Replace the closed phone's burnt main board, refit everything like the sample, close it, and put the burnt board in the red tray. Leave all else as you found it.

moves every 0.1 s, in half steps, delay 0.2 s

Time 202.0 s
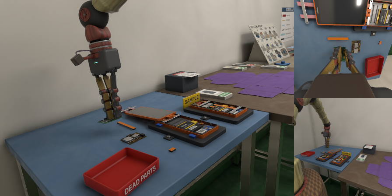C516 R478554413514598483570478432011e553436389

R611494500482500479500
R611492500480500480500
R611494500481500482500
R606494500481500482500
R587500500484500485500
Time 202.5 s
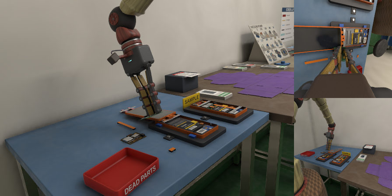C516 R507553413529590467564456437011e562431395

R563508503490500489500
R533516503495500491500
R510518503499500496500
R502512499
hold
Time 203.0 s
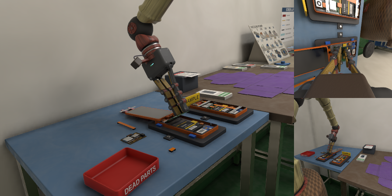C516 R521557414537583459559445441011e563432400

hold
hold
R503500501
R503502503502502499500
R501502504
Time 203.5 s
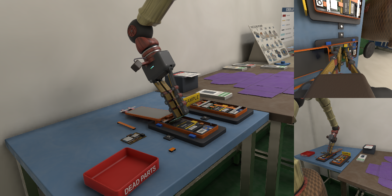C516 R521557414537583459559445441011e563432400

R501504502
R499502503
R499502503500502500500
R499502503
hold
